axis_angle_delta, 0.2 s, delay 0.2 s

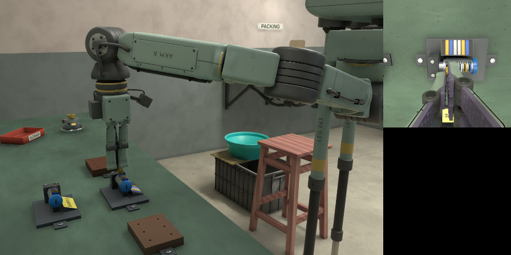R 751 -325 901, 0 0 -100, 32 95 0, 0. Camera 1151 275 1158, -71 -66 -25, -68 73 0

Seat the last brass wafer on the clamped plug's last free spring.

position: 0.2 0.0 -0.4; gripper: 0.0
